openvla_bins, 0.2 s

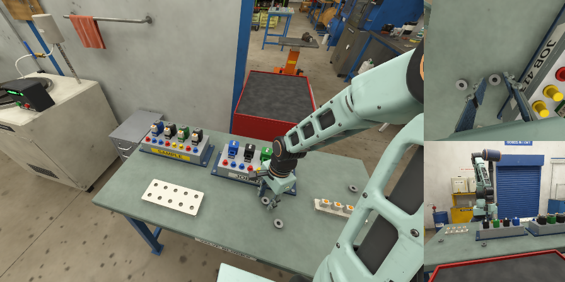R 208 221 651, 0 73 69, -39 -63 67, 48. Base. Head 17 44. Camera 639, 0 -72 -69

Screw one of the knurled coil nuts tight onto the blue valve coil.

128 129 129 128 128 128 88 128 128 128 128 128
